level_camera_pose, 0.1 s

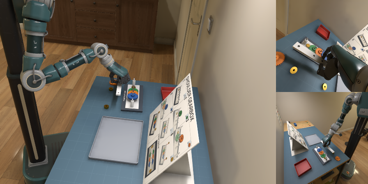R -47 713 1100, 0 100 0, 100 0 -2, 9, tips 18 30 106, 19 63 108, 7 45 63, -10 42 56, -22 41 51. Base. Camera 801, 4 57 82, 100 -7 0
R488678525500600500600500498009t500500500i500500500m500500500r500500500l500500500 B500500500

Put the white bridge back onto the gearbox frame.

R501678525500600500600500497000t501511494i502488494
